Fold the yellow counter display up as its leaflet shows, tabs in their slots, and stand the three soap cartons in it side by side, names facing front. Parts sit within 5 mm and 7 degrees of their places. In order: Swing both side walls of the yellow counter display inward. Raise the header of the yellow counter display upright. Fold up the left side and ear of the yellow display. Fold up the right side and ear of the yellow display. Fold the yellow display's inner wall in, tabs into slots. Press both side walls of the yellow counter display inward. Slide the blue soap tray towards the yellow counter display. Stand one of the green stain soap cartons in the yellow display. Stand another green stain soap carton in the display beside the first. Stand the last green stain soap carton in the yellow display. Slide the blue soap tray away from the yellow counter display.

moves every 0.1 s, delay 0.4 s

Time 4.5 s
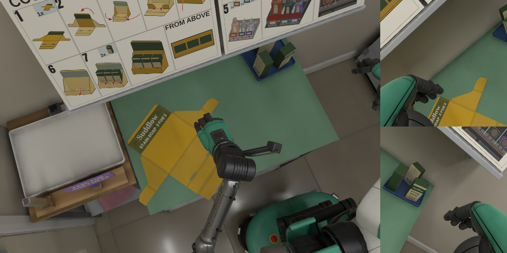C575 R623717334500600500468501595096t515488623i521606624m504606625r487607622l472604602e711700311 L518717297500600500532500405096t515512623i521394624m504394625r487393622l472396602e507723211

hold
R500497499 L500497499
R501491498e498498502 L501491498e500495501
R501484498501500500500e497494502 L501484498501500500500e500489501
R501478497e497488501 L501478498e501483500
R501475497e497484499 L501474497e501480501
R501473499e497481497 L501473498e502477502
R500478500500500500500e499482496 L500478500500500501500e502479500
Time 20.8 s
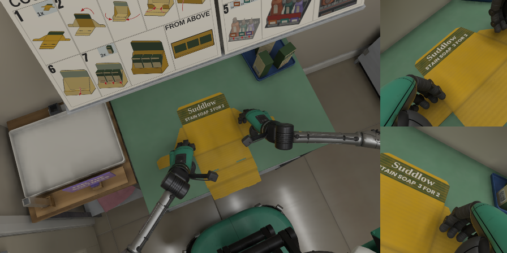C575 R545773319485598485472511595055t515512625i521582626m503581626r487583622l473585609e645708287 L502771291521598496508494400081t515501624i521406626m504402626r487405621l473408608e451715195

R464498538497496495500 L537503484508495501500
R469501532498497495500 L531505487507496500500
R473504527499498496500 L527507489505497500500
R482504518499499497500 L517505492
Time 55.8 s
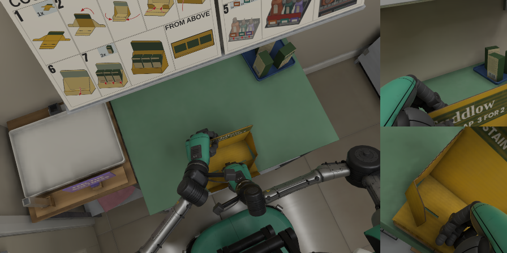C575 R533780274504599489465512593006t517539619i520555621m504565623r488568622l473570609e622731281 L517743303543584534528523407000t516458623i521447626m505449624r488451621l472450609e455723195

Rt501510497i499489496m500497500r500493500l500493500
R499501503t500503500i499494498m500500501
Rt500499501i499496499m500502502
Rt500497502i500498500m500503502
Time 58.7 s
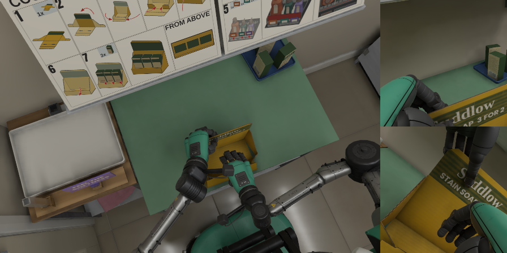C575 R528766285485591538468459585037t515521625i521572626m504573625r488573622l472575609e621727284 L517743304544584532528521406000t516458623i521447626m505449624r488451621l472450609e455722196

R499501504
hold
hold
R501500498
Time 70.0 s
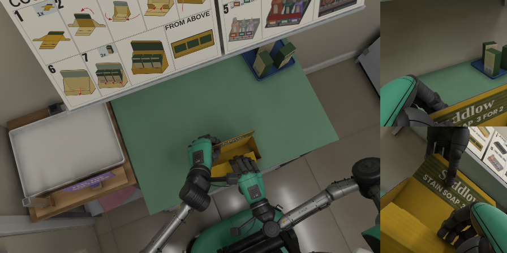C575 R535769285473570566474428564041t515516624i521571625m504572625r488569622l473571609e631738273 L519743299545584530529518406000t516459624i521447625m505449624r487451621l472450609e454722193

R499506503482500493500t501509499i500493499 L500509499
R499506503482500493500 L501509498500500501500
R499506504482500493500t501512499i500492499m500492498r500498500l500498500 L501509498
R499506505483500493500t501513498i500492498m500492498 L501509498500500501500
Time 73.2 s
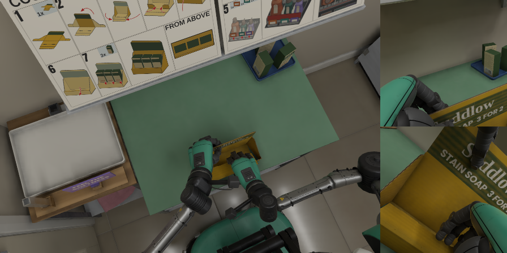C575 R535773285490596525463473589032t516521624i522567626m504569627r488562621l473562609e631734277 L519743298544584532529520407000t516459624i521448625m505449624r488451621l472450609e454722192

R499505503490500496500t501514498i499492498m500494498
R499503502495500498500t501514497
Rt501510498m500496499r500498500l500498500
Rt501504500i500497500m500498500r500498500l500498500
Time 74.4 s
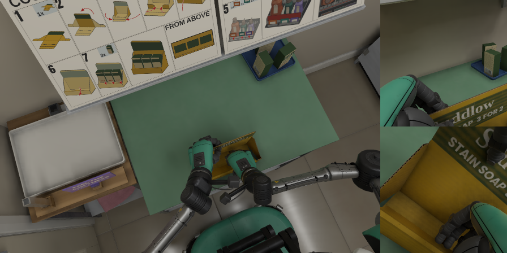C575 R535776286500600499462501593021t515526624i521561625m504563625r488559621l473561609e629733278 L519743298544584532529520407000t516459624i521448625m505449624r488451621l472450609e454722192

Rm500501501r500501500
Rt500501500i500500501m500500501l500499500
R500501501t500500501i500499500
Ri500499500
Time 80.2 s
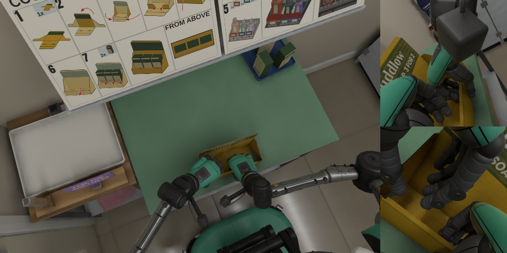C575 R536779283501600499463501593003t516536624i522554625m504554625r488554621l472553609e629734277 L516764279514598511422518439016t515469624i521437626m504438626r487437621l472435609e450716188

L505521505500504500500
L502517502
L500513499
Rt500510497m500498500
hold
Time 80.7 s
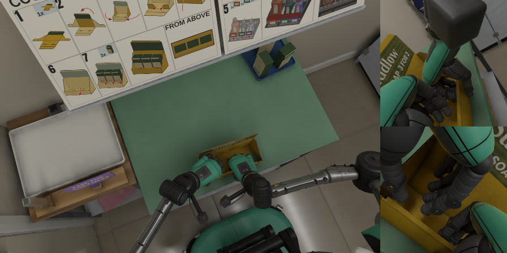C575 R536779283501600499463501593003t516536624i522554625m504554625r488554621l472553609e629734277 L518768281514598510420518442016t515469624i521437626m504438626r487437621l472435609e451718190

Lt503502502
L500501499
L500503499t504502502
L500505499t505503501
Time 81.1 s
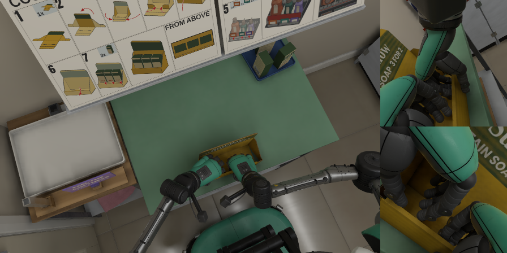C575 R536779283501600499463502593003t515536624i522554625m504554625r488554621l472553609e629734277 L518772281514598511420518443014t513467623i521437626m504438626r487437621l473435609e452720190

L500505499
Lt505503500
hold
Lt506504500
hold
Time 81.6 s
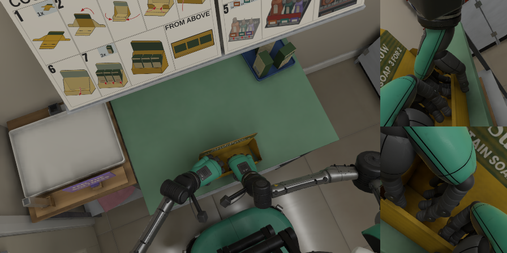C575 R536779283501600499463501593003t515536624i522554625m504554626r488554621l472553609e629734277 L518772281514598511420518443014t513467625i521437626m504438626r487437621l473435609e452720190

L500504499t506505501l498500500
L500506499t506505501
hold
Lt507505502
Lt507506502l497499500
Rt501511497m500498499l501499500
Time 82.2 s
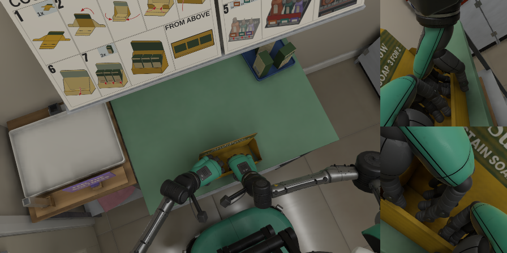C575 R536779283501600499463501593003t515536624i522554625m504554626r488554621l472553609e629734277 L518773281514598511420518443014t514467624i521437626m504438626r487437621l474435609e452720190

Lt508506502
L500505499t508506501
L500506499l496499500
Lt509506501
R500500500499500500500
Ll495498501
hold
Rt501508497i499494498l500499500 Lt510507502
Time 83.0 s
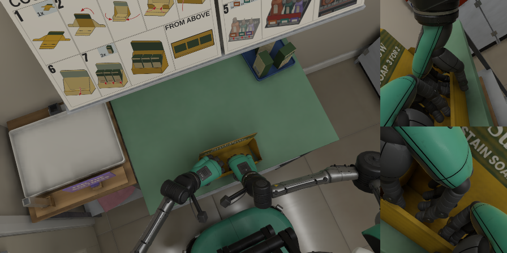C575 R536779283501600499463501593003t515536624i522554625m504554626r488554621l473553610e629734277 L518773281514598512419518444014t514468624i521437626m504438626r487437621l474436609e452720190

Rt500503499i500498499m500499499r500499500 Ll495499500
Rt500499500i500501500m500501500r500501500l500501500 Ll494500500
Rt500499500i500501500r500502500l500502500
Rt500498500i500502500m500502500r500502500 Lt511506501l495500500
Rt500497500i500502500m500503500r500503500l500502500
Rt500494500i500507500m500508500r500507500l501506500
Rt500489500i500512500m500513500r500513500l500517500
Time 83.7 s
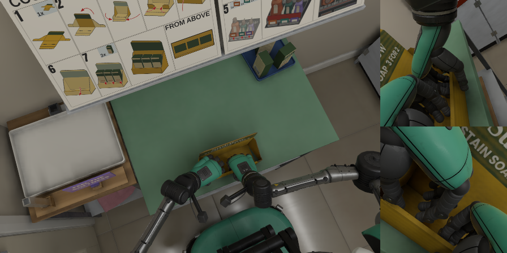C575 R536779283501600498463502593006t515535624i522555625m504555626r487555621l472553610e630734277 L518773281514598512419518444015t514469625i521437626m504438626r487437621l473435610e452720190

Rt500492500r500510500l500514500 Lt511507501
Rm500506500r500507500 Lt511507501l495500499
Ri499502500l500504499
Lt511508501
L499505498l494498500
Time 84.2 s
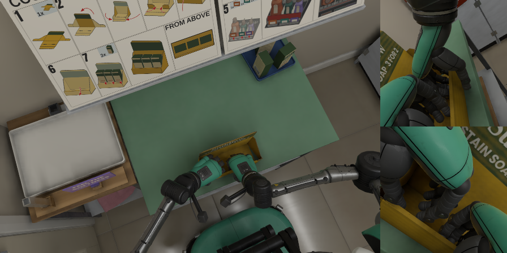C575 R536779283501600498463502593019t515529624i522562625m504563626r487562621l473561610e630734277 L518773281513598513419518444015t514468624i521437626m504438626r487437621l473435609e452720190

L499503498l494498500
L499501498t512510502
L499495499
L499490500l494498501
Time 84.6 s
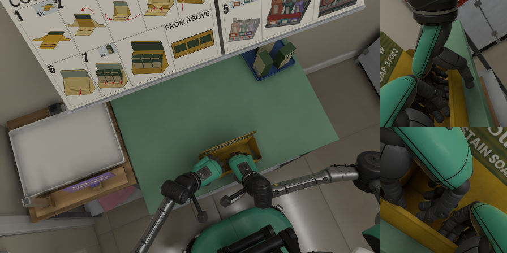C575 R536779283501600498463502593030t515524624i521569625m504569626r487569621l472571609e630734277 L518773281514598513419518444014t515467624i521437626m504438626r487437621l474437608e452720190

L499484500t510510502
Ri500501500m500501500 L499481500t506508501l494499501
L499485501t503504500l495499500
L500493500t502500500
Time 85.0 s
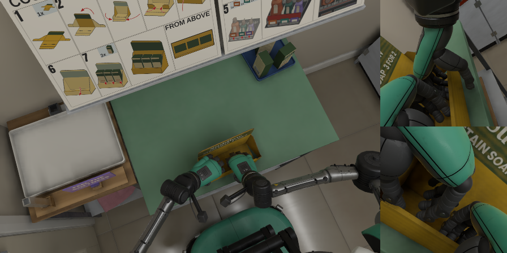C575 R536779283501600498463502593030t515524624i521569625m504569625r487569621l472572609e630734277 L518772281514598511419518444016t518469624i521437626m504438626r487437621l473437608e452720190

Ri500502501m500502501 Lt501498500l497500500
Lt499496500
L500498500t498495499l498501500
Ri501503501m500502501 L502493496t497494499
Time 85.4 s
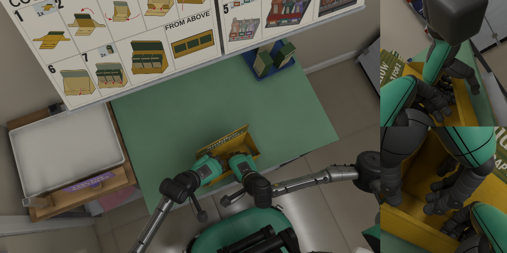C575 R536779283501600498463502593029t515524624i521568625m504568625r487569621l472572609e629734277 L518766281514598511420518443023t523477626i521437626m504438626r487437621l468435609e451718190

L504487491499498499500t495495499l499502500
Ri500501500 L504484483498492497500t495497499l501501500
R500497500i500499499m500499499 L501484478497486495500l505499500
R500481500 L497488478496483494500l506498500
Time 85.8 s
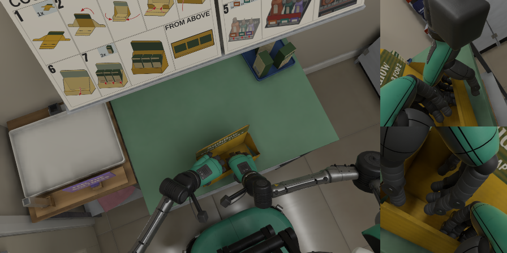C575 R536779283501600498463502593031t515524624i521569626m504569625r487569621l472572609e629734277 L518766281514598510420518443019t521473625i521437626m504438626r487437621l467436609e451718190

R500464501 L493493482496482494500
R506458502500499501500e503487510 L491497487496482494500
R515462503499498502500e515484508 L489499489496482494500
R529477508498497503500e537483502 L489501490496482494500
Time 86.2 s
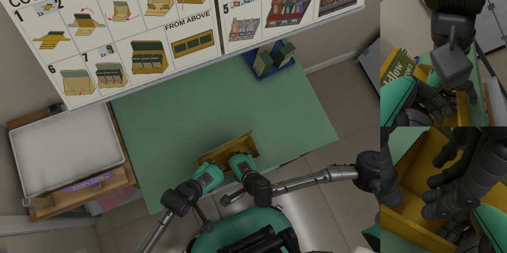C575 R536778283501600498463502593031t515524624i521570626m504570625r487569621l472572609e630734277 L519759274517598510429519432016t516469624i521437626m504438626r487437621l469436609e449715184

R540491513497496504500e555480493 L488503491496482494500
R545500516496496505500e564475486 L488506492496481494500
R545501517497496506500e565467482 L487508494496481494500
R544505516497495507500 L486509494496482494500
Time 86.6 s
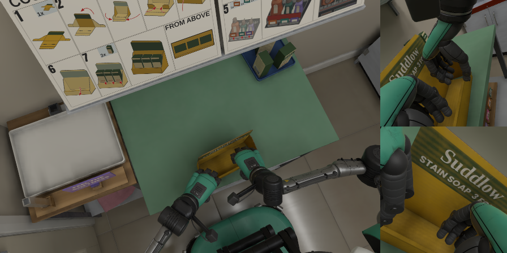C575 R540763284499600497462502592031t515524624i521570625m504569625r487569621l472572609e632730281 L515758268523597510451521415016t516469624i521437626m504438626r487437621l472435609e447710174

R540509515498495509500 L485510495496482494500
R527517511500497512500 L485513495496482494500
R515526507503499514500 L486518497496483494500
R506531504504499515500 L489532504497488496500
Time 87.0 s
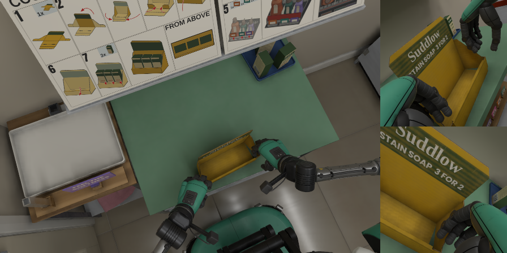C575 R558762291491599493456503590031t515524624i521570625m504569625r487569621l472572609e656719276 L510761265529595512477519405016t516469624i521437626m504438626r487437621l472435609e447706166

R503531503504499515500 L493542510498494499500
R501521501502499510500 L497532508499498500500
L499513503
R500500500
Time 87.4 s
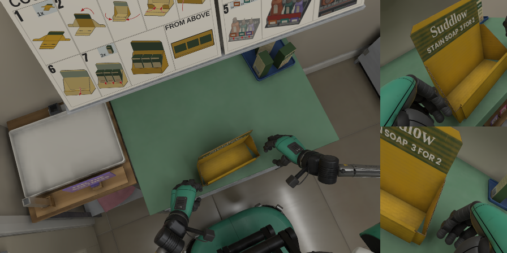C575 R567770295475597493453494588031t515524624i521570625m504569625r487569621l472572609e673707266 L504767264534593515502515401016t516469624i521437626m504438626r487437621l472435609e447705161

hold
R499500500 L501500501
R491501497500501500500 L503500507
R484502494500502500500 L505500512500501500500
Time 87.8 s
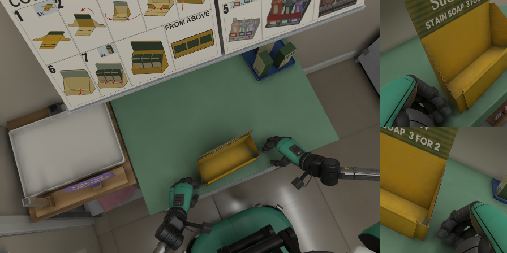C575 R567777295464593495453486587031t515524624i521570625m504569625r487569621l472572609e675707262 L503777267534593515505514401016t516469624i521437626m504438626r487437621l472435609e449712164

R482502493 L509500512e501508512
R485501493 L511499508
R489500494 L511499505
R491500494 L510499504
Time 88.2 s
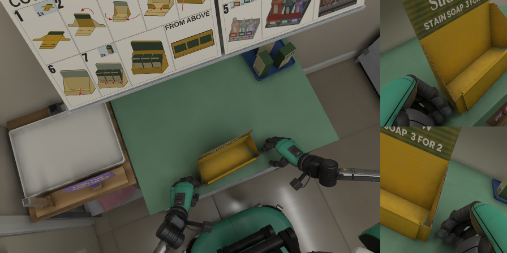C575 R565777295464593496454486588031t515524624i521570625m504569625r487569621l472572609e675708263 L504777268534593515505514401016t516469624i521437626m504438626r487437621l472435609e449713164

R492500494i501501501 Li501495501
R494500495 L507500501i502492502
R501500499 L500500497i502489502
R507500502 L494500494i502488503
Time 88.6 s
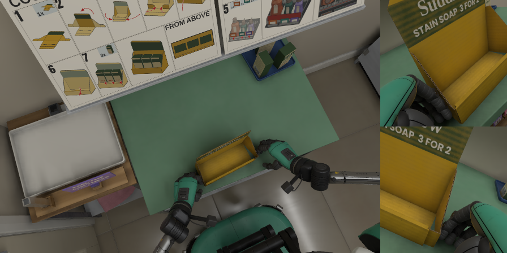C575 R560778293465594497455486588030t515524624i520568625m504569625r487569621l472572609e671714264 L506777272533593515505514401013t516469624i520443624m504438626r487437621l472435609e450716168

R508500503i503502501 L494500495i502490502
Ri502501500 Li501496501
Ri501500500 Li500503500
Ri499499499 L499500500i499505499
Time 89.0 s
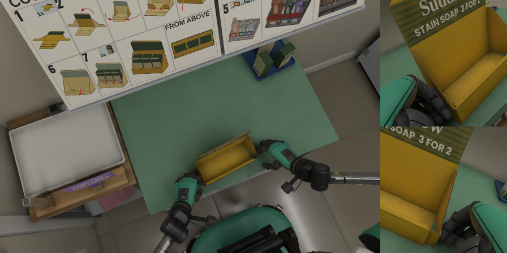C575 R561778293464593497455486588030t515524624i520569625m504569625r487569621l472572609e671715264 L506777271534593515505514401015t516469624i521439625m504438626r487437621l472435609e450716168

R499500500i499499500
R496500499500501501500 L500500503500502501500
R493501497500502501500 L500500505500503501500
R492501496 L501500505
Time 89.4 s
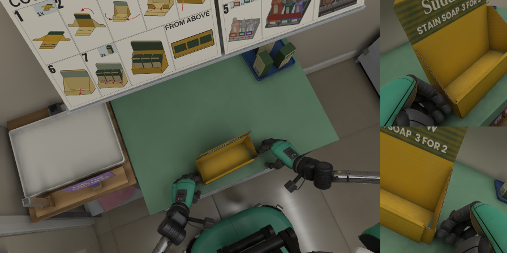C575 R562778294464593496455486588031t515524624i522570626m504569625r487569621l472572609e673712263 L505777270534593515505514401017t516469624i522434626m504438626r487437621l472435609e449714167

R491500496 L502500502
R492500496 L503500501
R492500495i501501500 L504500501
R493500495 Li501496501
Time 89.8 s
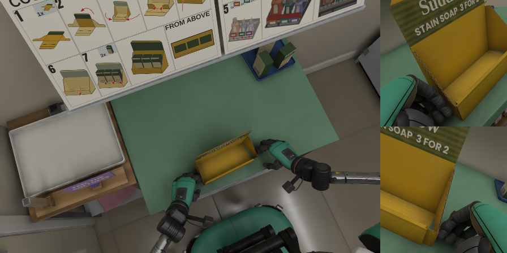C575 R560778293463593497456486589030t515524624i521569626m504569625r487569621l472572609e672714263 L504778272533593514502514401016t516469624i521438625m504438626r487437621l472435609e449715168

Ri502502500 L505500500i501494502
Ri502503500 Li502493502
Ri502503501 Li502492502
Li502491502
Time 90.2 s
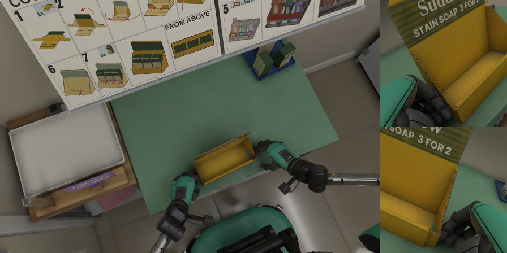C575 R559778293464593498457486589030t515524624i519568625m504569625r487569621l472572609e670717264 L504778272533593514503514401013t516469624i520442624m504438626r487437621l472435609e449715169

R495499496i503503501 L507500501
R494500496i503504501 Li502490503
R492500495 L508500502i503489503
L509500502i503488503
Ri504505501 Li503487503
Ri504505502 Li504486503
Li504485503
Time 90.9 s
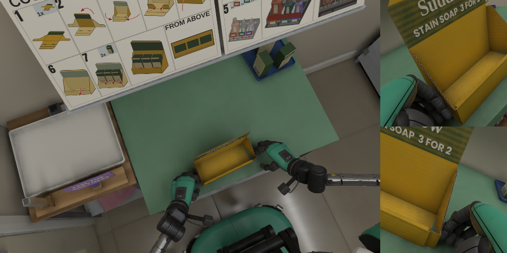C575 R558778292464593498458486589030t515524624i519568625m504569625r487569621l472572609e670717264 L504778272533593514503514401013t516469624i520442624m504438626r487437621l472435609e449715169

Ri505505502 Li504484503
R493500495 L509500501i504483503
R497500497i505506501 L504500499i504482503
R502500500i506506501 L499499497i504482503
R507498503 L494498495i504484502
R510495504500497500500 L491496494
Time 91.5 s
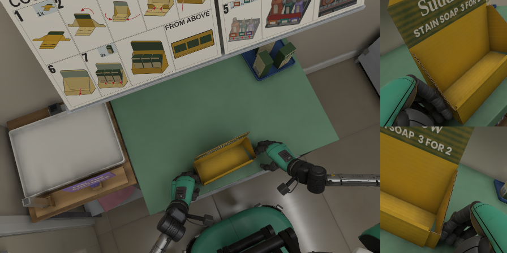C575 R558778292464593498458485590030t515524624i519568625m504569625r487569621l472572609e670718264 L504778272532594514503514401013t516469624i521442624m504438626r487437621l472435609e449715169

R508491504502493498500i503501500 L494490496501501504500i501497500
R503487504504488496500i497497500 L498483498502501508500i498509499
R499484504505485496500i496496499 L502480500502502510500i497512499
R498484504506484496500 L502480501501502510500i497511499
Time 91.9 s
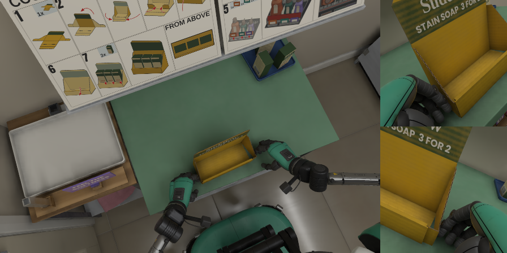C575 R560778293463593497457486589032t515524624i524572626m504569625r487569621l472572609e671715263 L502777271533593514503514401020t516469624i523428627m504438626r487437621l472435609e449713167

R499484504506484495500i498498499 L503480501501501509500i498506499
R499484503505484495500 L503481500502501509500
R498484503505485495500 L502488500
R498485503505486496500 L500495500
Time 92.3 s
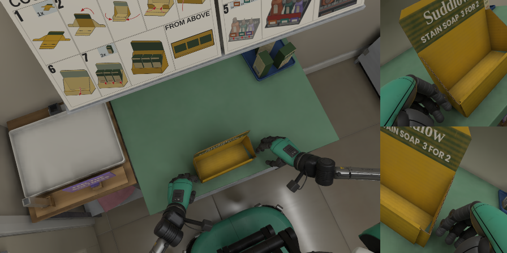C575 R562773295468595497444484581031t515524624i523571626m504569625r487569621l472572609e673709264 L501772270525596515500516401019t516469624i523432626m504438626r487437621l472435609e448710166

R499490502504491497500
R500496501501496499500
R500500500500499500500
hold
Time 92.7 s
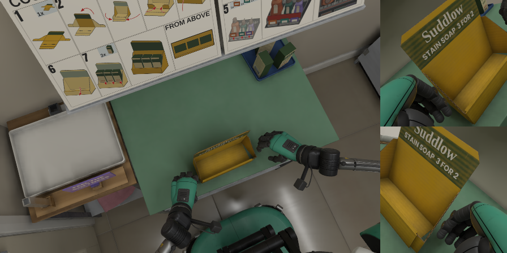C575 R562767296475597498426482565030t515524624i521569625m504569625r487569621l472572609e673705266 L501765270514597517496518402016t516469624i521437625m504438626r487437621l472435609e448709167

hold
hold
Lt514495500i501487502m499494502r500499501
Lt537478492i503458498m499478505r499487503l499496500
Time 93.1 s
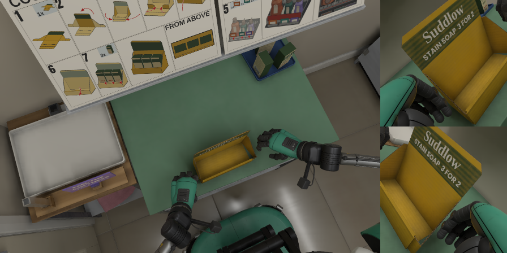C575 R561764297477597499421482558030t515524624i521569625m504569625r487569621l472572609e673703267 L501764270514597517496518402016t516469624i521437625m504438626r487437621l472435609e447709167

Lt548460477i504440487m499437497r497457501l495484500
Lt536447462i505437473m500426484r496438489l489459490
Lt505445456i503461477m501437474r496434473l489452480
Lt490463470l492465481
Lt491483485i500494494m501491493r500488491l497484488
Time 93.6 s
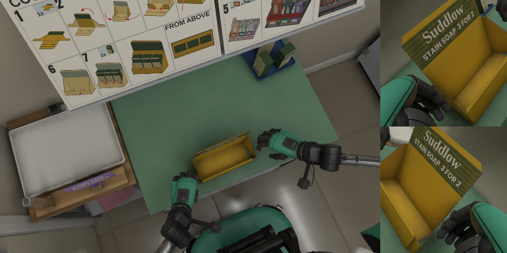C575 R561765297477597499421482558030t515524624i521569625m504569625r487569621l472572609e673703267 L501765270514597517496518402022t531464624i522422627m504431628r487434623l472434609e447709167

Lt496499500i497507507m500508506r500501501l499493494
Lt498515509i491537523m499547520r501522514l500505504
Lt489529514i491570527m500589501r504570513l506541515
Lt477541508i495577515m502591463r507595479l515575497
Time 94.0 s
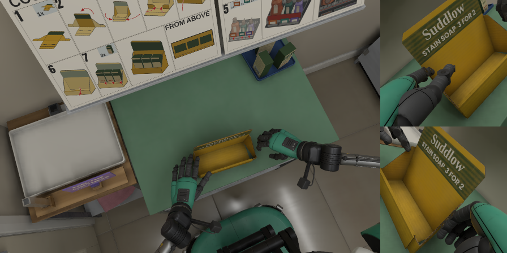C575 R561765297477597499421482558030t515524624i521569625m504569625r487569621l472572609e673703267 L501765270514597517496518402029t562402578i526361602m504353608r482360603l460386594e447709167

Lt468544496i499557501m503557453r506575453l517570467
Lt476531495i501528496r504532452l506541459
Lt488516495i500510498l504510471
Lt496504497i500504499m500501494r500500492l503500490
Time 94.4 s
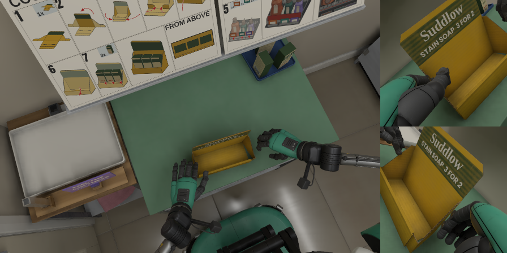C575 R561765297477597499421482558030t515524624i521569625m504569625r487569621l472572609e673703267 L501765270514597517496518402000t554411585i518394624m503399626r484386617l461392598e447709167

Ri500501500 Lt497503497i500503499m500500495l501499496
Rt515507500i501512501m500505502r500501501 Lt498502499i500502500
Rt539524493i502538497m500526505r499514503l499504500 Lt498502499
Rt550544478i504560483m500558496r497540499l495517498
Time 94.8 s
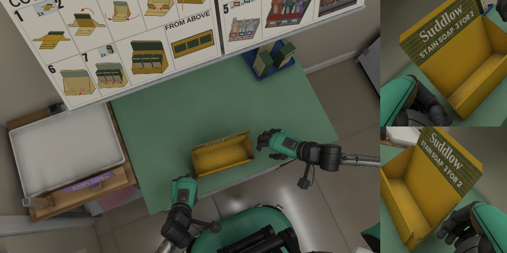C575 R561765297477597499421482558030t515524624i521569625m504569625r487569621l472572609e673703267 L501765270514597517496518402000t524453583i517450625m506456579r490460569l476462564e447709167

Rt537558462i504555476m500571479r496555489l491534491
Rt504560455i503535477m501552477r496559474l490541481
Rt488541468i502517485m501528480
Rt490518486i501504496m500506495r500511492
